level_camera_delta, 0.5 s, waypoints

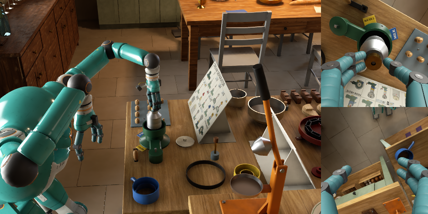R -252 757 1016, 1 100 1, 37 -1 93, 86, tips 0 -53 145, 12 51 147, -12 51 147. L -50 923 1563, 0 100 -2, -42 2 91, 32, tips 0 25 145, 12 -24 147, -12 -24 147. Base. Camera 1871, -1 51 86, 100 2 0

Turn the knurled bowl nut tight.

R500500500500500500501t500500500i500501500m500500500 L500500500500496500491t500495500i500506500m500505500 B500500500
